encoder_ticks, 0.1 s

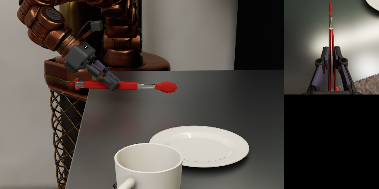R joints 48 20 14 8 37 32 79, 521 -500 62, 68 40 -62, 50 -86 0, 12. Torso joints 507. Camera 1374 -1300 409, -65 69 -31, 73 68 0
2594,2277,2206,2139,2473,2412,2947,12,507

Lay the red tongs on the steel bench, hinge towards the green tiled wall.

2593,2274,2207,2144,2472,2406,2945,6,508
